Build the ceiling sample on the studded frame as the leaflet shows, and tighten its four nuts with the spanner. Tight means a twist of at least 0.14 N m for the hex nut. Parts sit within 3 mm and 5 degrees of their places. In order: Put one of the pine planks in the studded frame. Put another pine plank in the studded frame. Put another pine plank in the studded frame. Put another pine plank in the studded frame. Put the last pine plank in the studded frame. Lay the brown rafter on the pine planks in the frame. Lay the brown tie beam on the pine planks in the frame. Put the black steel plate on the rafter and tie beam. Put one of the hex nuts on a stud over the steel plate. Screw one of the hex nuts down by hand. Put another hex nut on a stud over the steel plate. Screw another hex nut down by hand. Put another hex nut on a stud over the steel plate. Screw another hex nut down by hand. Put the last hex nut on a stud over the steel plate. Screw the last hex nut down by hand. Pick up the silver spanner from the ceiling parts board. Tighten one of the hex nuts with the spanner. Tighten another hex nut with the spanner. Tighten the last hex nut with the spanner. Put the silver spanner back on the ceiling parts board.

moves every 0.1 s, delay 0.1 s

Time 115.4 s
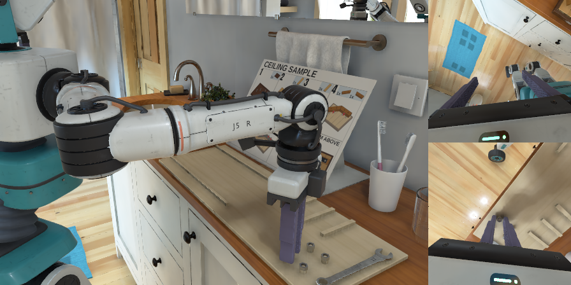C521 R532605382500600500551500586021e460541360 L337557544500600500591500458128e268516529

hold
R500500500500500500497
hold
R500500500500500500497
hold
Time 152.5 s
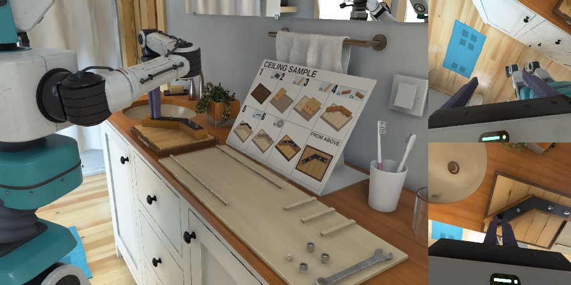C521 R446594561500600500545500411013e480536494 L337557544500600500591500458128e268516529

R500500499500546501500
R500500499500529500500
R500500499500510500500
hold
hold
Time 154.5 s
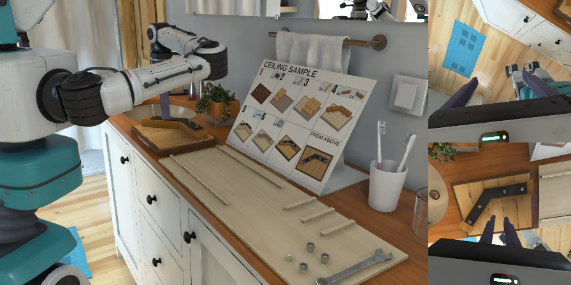C521 R461589534501600501526501404024e500534471 L337557544500600500591499458128e268516529

R526501454499488501500
R526500453499487500500e519503452
R527500453499487500500e515503451
R527500453498488500500e512506450
R526500453498488500500e508506449
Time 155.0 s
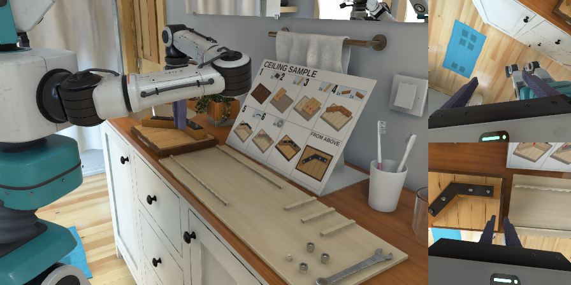C521 R475589509500600501548501412024e510537443 L337557544500600500591499458128e268516529

R526500454499487500500
R526500453499487500500
R526501453499488500500
R526500454499488500500
R527500454499487499500
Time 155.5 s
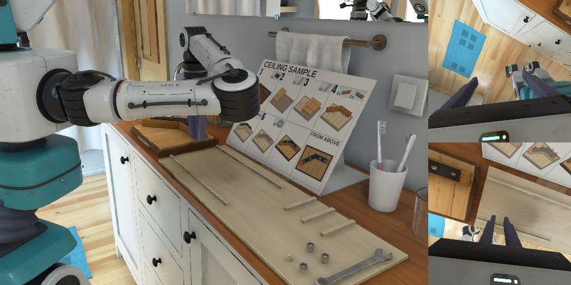C521 R489589483499600501568501426024e508542413 L337557544500600500591499458128e268516529

R526500454499487499500
R526500454499488500500
R526500454499488500500
R526500454499488500500
R526500454499488500500
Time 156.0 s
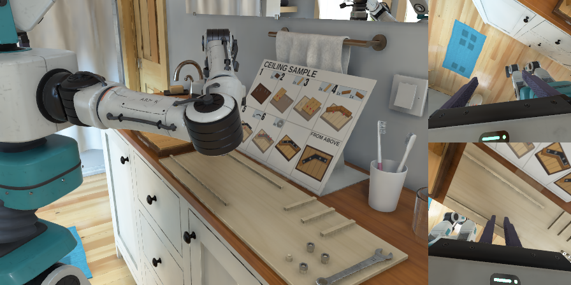C521 R504589457499600501583501444024e496547387 L337557544500600500591499458128e268516529

R526500454499487499500e472498465
R526500454499487499500e469487468 Le501499500
R526500454499488499500e469479472
R526500455500488500500e470478476
R527500454500487500500e472473482
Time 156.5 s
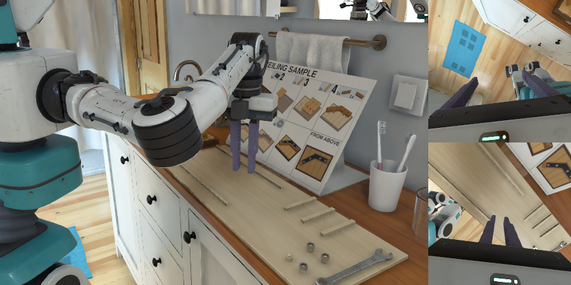C521 R518589432499600500594501465024e480540370 L337557544500600500591500458128e268516529

R527500454499487499500e475472487
R526499454499487498500e481484491
R526499455500487499500
R526502455500488500500
R526505455499489499500
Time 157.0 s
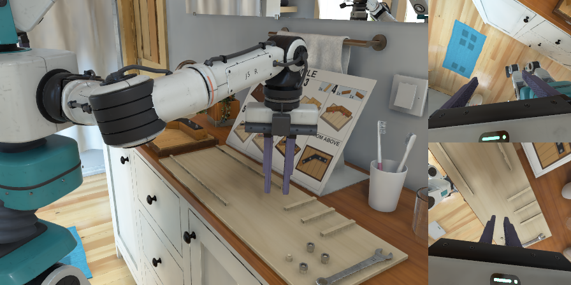C521 R533589406499600501599501489024e471533365 L337557544500600500591500458128e268516529

R523512459499490499500
R520521465500493499500
R516525474500496499500
R510522484
R505514492
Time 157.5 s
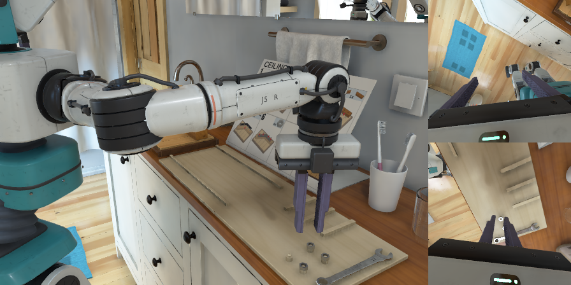C521 R542599389500600501600500500024e471536365 L337557544500600500591500458128e268516529

R502506498
hold
hold
hold
R500505500500500500497
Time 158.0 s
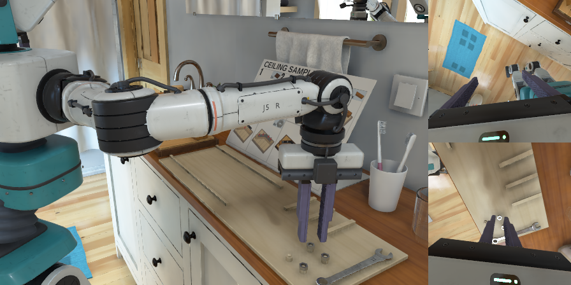C521 R543600388500600500600500500024e471536365 L337557544500600500591500458128e268516529

R500510500500500500497
R500510500
R500508500500500500497
R500504500
hold
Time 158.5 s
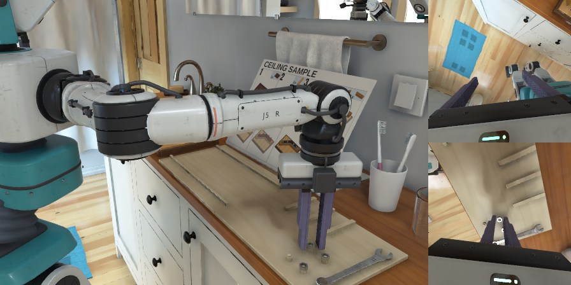C521 R543605388500600500600500500021e471537365 L337557544500600500591500458128e268516529

hold
R500500500500500500497
hold
R500500500500500500497
hold
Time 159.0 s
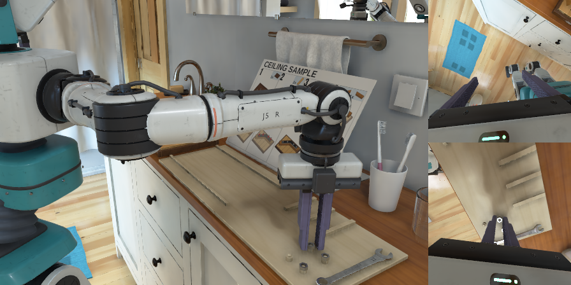C521 R543605388500600500600500500015e471537365 L337557544500600500591500458128e268516529

R500500500500500500497
hold
R500500500500500500497
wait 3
R500490500
R499478501
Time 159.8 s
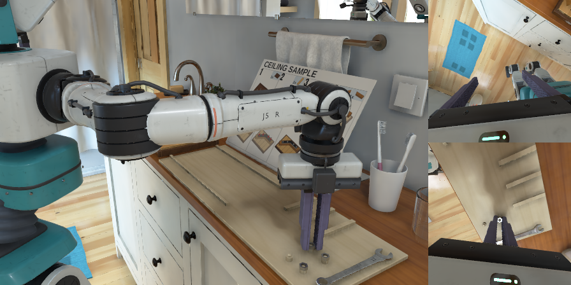C521 R543604388500600500600500500013e471537365 L337557544500600500591500458128e268516529

R497467505500499500500
R494462511500496500500
R488473525500491501500e503497502
R481487539500486501500
R478496546500484500500
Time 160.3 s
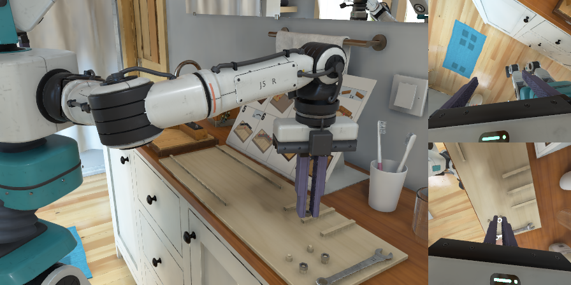C521 R539589396500600500600500510013e471534365 L337557544500600500591500458128e268516529

R477499547500483500500
R477500547500483501500
R477501547500484501500
R477501547501484501500
R477500547501483501500
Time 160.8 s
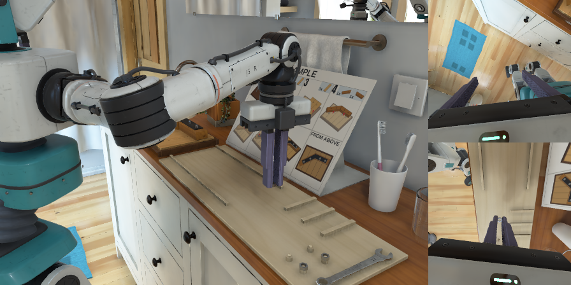C521 R526588422501600499592500540013e477534369 L337557544500600500591500458128e268516529

R477500547501483500500
R477500547501484500500e524506519
R477500547500484501500e528509523
R477500547500483501500e530508529
R477501547501483501500e530510534
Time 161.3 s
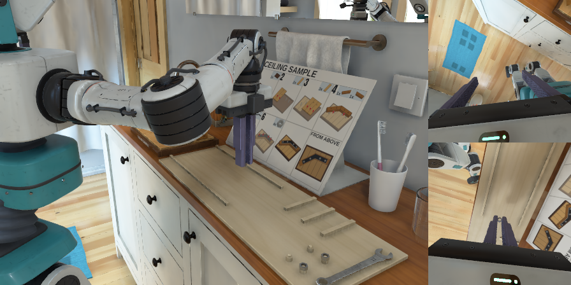C521 R513588448501600499574500567013e491537381 L337557544500600500591500458128e268516529

R477501547501483500500
R477500546501484500500
R477500546500484501500
R478500547500483501500
R478500547501483500500
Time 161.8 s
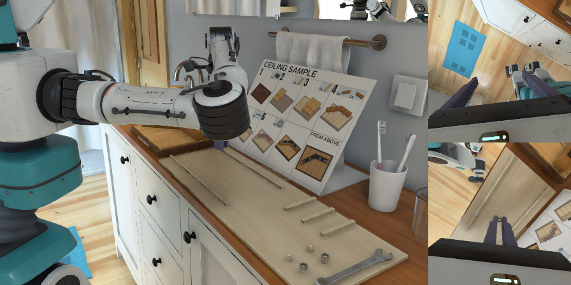C521 R501588474500600499549500587013e507545407 L337557544500600500591500458128e268516529

R477500547501484500500
R477500547500484500500
R477501547500483500500e505501553
R476500547501483500500e501489547
R477499546501484500500e497484545 Le499500500
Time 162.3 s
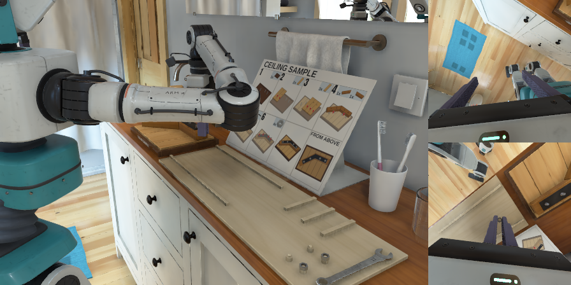C521 R488588500500600499518501598013e511547437 L337557545500600500591500458128e268516529

R477500546501484500500e493482544
R477500547501483500500e490487545
R477500547501483500500e487486543
R478501547501484500500e483486543
R478500547501484500500
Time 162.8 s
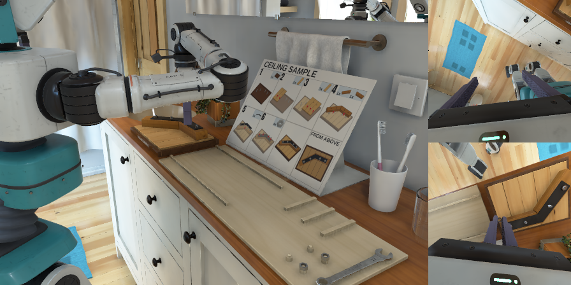C521 R475588526500600499487501599013e504539463 L337557544500600500591500458128e268516529

R477500547501483501500
R478500546501484501500
R480500544502485500500
R482502539502486500500
R488507526501491500500
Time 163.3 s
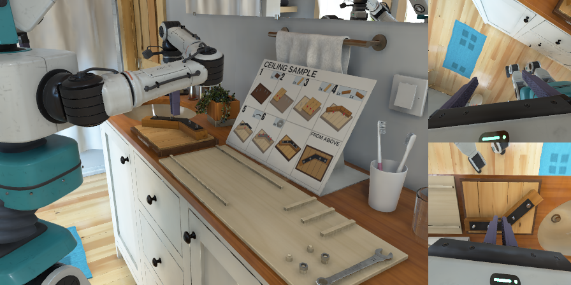C521 R463588551500600499457501590013e489537485 L337557544500600500591500458128e268516529

R494511514501495500500
R498509506
hold
R501500500
hold
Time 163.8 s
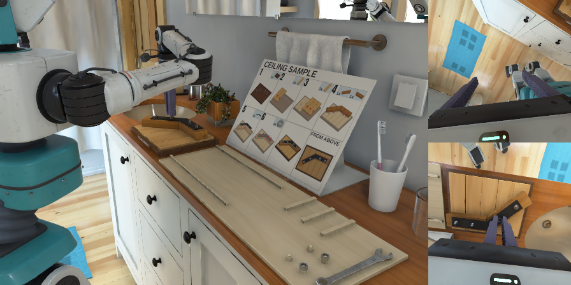C521 R460591557500600500451500587013e487539488 L337557544500600500591500458128e268516529

hold
hold
R500501500
R500502500
R500503500
R500503500
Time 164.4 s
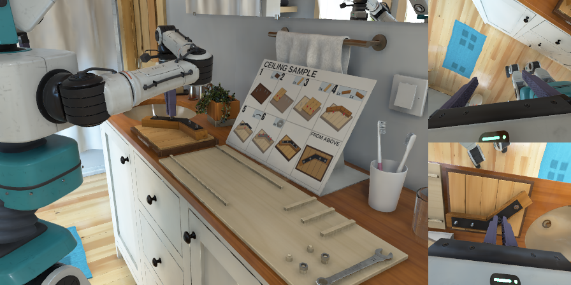C521 R460592557500600500451500587013e487539488 L337557544500600500591500458128e268516529

R500503500
R500503500
R500503500
hold
hold
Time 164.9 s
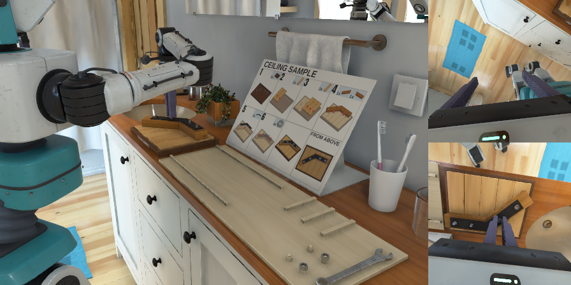C521 R460593557500600500451500587013e487540488 L337557544500600500591500458128e268516529

R500501500500522500496e500496500
R500501500500544500508
R500501500500551500500
R500501500500552500500
R500501500500552500500
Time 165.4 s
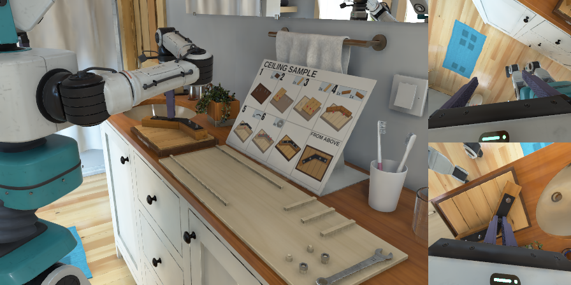C521 R460593557500600500521500598012e487539488 L337557544500600500591500458128e268516529

R500501500500552500500e500498500
R500501500500552500500
R500501500500552500500
R500501500500552500500
R500501500500551500500e500498500
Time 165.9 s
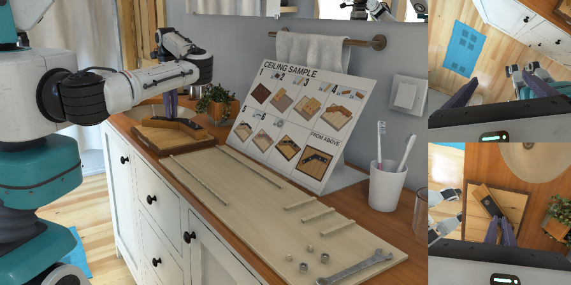C521 R460593557500600500594500535013e487539488 L337557544500600500591500458128e268516529

R500501500500551500500
R500501500500552500500
R500501500500552500500e500499500
R500501500500552500500
R501500500500552500500
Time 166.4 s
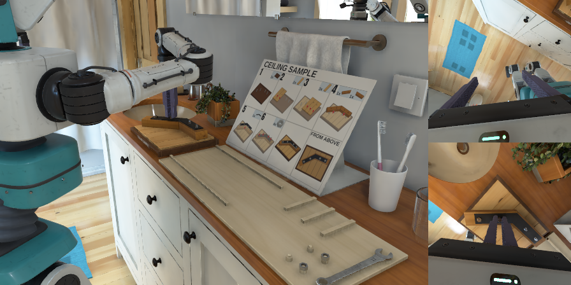C521 R460593557500600500581500441013e487538488 L337557544500600500591500458128e268516529

R501500500500552500500
R501500500500552500500e501497498
R501500500500552500500
R501500500500552500500
R501500500500551500500
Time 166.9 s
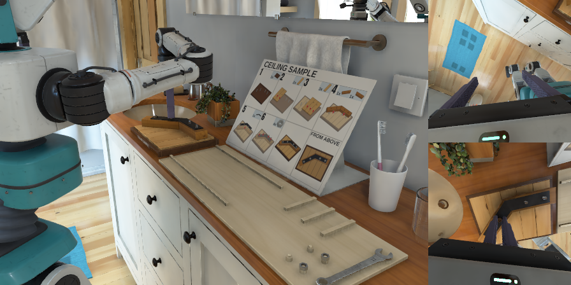C521 R460593557500600500495500400013e487538488 L337557544500600500591500458128e268516529

R501500500500551500500e500498500
R501500500500548499510
R501500500500530499506
R501500500500511500500
hold
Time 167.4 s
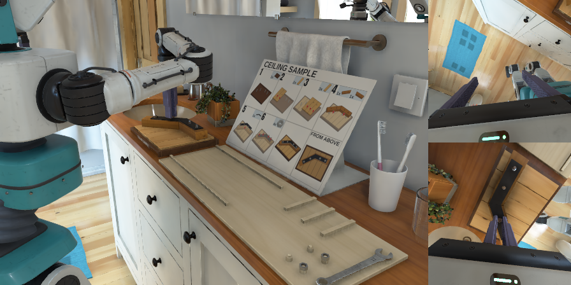C521 R460593557500600500434500425013e487538488 L337557544500600500591500458128e268516529

hold
hold
R499500500500496500500
R499500500500477500500
R500500500500457500500
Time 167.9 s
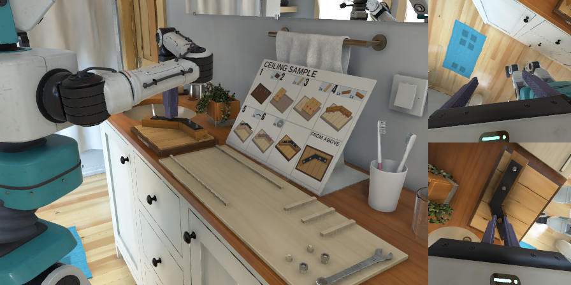C521 R460593557500600500446500416019e487538488 L337557544500600500591500458128e268516529

R500500500500449500500e500499500
R500500500500448500500
R500500500500447500500
R500500500500447500500
R500500500500448500500e499498501
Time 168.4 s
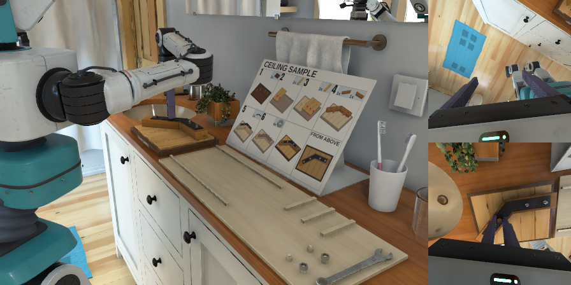C521 R460593557500600500542500409019e487539488 L337557544500600500591500458128e268516529

R500500499500448500500
R500500500500447500500
R500500500500447500500
R500500500500448500500e500498500
R500500500500448500500
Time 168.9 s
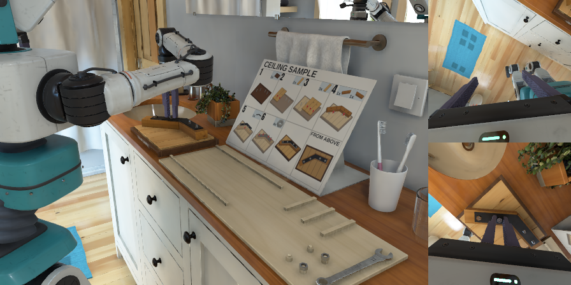C521 R460593557500600500599500486019e487539488 L337557544500600500591500458128e268516529

R500500500500447500500
R500500500500447500500
R500500500500448500500e500497500
R500500500500448499500
R500500500500447500500
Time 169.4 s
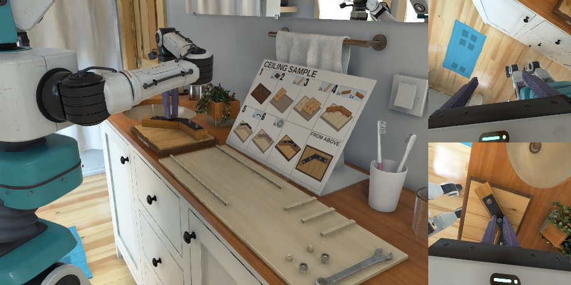C521 R460593557500600500565500576019e487538488 L337557544500600500591500458128e268516529

R500501500500447500500
R500500500500448500500
R500500500500448500500
R500500500500447500500e501499498
R500500500500447500500
